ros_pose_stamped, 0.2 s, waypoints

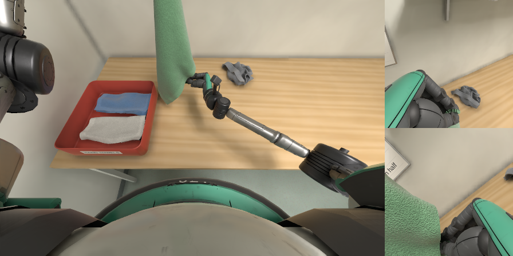R 567 18 969, 47 87 -18, 88 -47 3, 0, tips 15 35 125, 21 48 125, 3 48 127, -13 47 122, -28 49 109. L 563 63 1324, -15 -61 -77, -96 27 -3, 0, tips 15 -36 126, 21 -50 125, 4 -50 127, -12 -47 122, -28 -49 109. Base. Head 0 57. Camera 94 0 1354, 49 0 -87, 0 -100 0
right_pose: {position: {x: 0.5667, y: 0.0178, z: 0.9691}, orientation: {x: -0.654, y: -0.402, z: -0.555, w: 0.321}}
right_gripper: {position: 0.0000}
right_thumb: {thumb_x: 0.0150, thumb_y: 0.0348, thumb_z: 0.1253}
right_index: {index_x: 0.0206, index_y: 0.0478, index_z: 0.1247}
right_middle: {middle_x: 0.0035, middle_y: 0.0480, middle_z: 0.1265}
right_ring: {ring_x: -0.0128, ring_y: 0.0471, ring_z: 0.1220}
right_little: {little_x: -0.0278, little_y: 0.0487, little_z: 0.1094}
left_pose: {position: {x: 0.5627, y: 0.0626, z: 1.3237}, orientation: {x: 0.565, y: -0.754, z: 0.213, w: 0.260}}
left_gripper: {position: 0.0000}
left_thumb: {thumb_x: 0.0146, thumb_y: -0.0363, thumb_z: 0.1256}
left_index: {index_x: 0.0209, index_y: -0.0495, index_z: 0.1254}
left_middle: {middle_x: 0.0035, middle_y: -0.0500, middle_z: 0.1268}
left_ring: {ring_x: -0.0123, ring_y: -0.0465, ring_z: 0.1219}
left_little: {little_x: -0.0276, little_y: -0.0488, little_z: 0.1090}
base: {forward: 0.0000, left: 0.0000, turn_left: 0.000}
head: {pan: -0.001, tilt: 0.999}

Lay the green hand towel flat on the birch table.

right_pose: {position: {x: 0.5738, y: 0.0177, z: 0.9719}, orientation: {x: -0.653, y: -0.435, z: -0.547, w: 0.293}}
right_thumb: {thumb_x: 0.0168, thumb_y: 0.0538, thumb_z: 0.1190}
right_index: {index_x: 0.0200, index_y: 0.0407, index_z: 0.1221}
right_middle: {middle_x: 0.0043, middle_y: 0.0432, middle_z: 0.1242}
right_ring: {ring_x: -0.0127, ring_y: 0.0474, ring_z: 0.1220}
right_little: {little_x: -0.0278, little_y: 0.0488, little_z: 0.1094}
left_pose: {position: {x: 0.5531, y: 0.0641, z: 1.3229}, orientation: {x: 0.547, y: -0.774, z: 0.209, w: 0.241}}
left_thumb: {thumb_x: 0.0161, thumb_y: -0.0556, thumb_z: 0.1189}
left_index: {index_x: 0.0199, index_y: -0.0404, index_z: 0.1219}
left_middle: {middle_x: 0.0044, middle_y: -0.0430, middle_z: 0.1233}
left_ring: {ring_x: -0.0123, ring_y: -0.0472, ring_z: 0.1219}
left_little: {little_x: -0.0278, little_y: -0.0487, little_z: 0.1090}
base: {forward: -0.0002, left: 0.0000, turn_left: 0.000}
